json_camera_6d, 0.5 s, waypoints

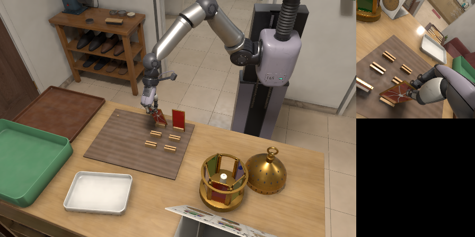R -95 -34 1106, 20 57 80, -44 78 -44, 0, tips 12 32 104, 20 42 105, 5 45 105, -8 36 47. Base. Camera 893, -3 -71 -71
{"arm": {"position": [-0.095, -0.034, 1.106], "rotation": [0.873, 0.262, -0.412, -0.443, 0.779, -0.443], "gripper": 0.000, "thumb": [0.012, 0.032, 0.104], "index": [0.020, 0.042, 0.105], "middle": [0.005, 0.045, 0.105], "ring": [-0.008, 0.036, 0.047]}, "base": [0.000, 0.000, 0.000]}

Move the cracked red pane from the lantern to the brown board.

{"arm": {"position": [-0.090, -0.050, 1.120], "rotation": [0.875, 0.253, -0.413, -0.466, 0.674, -0.573], "gripper": 0.000, "thumb": [0.017, 0.053, 0.095], "index": [0.018, 0.034, 0.102], "middle": [0.004, 0.037, 0.101], "ring": [-0.008, 0.035, 0.048]}, "base": [0.000, 0.001, 0.001]}
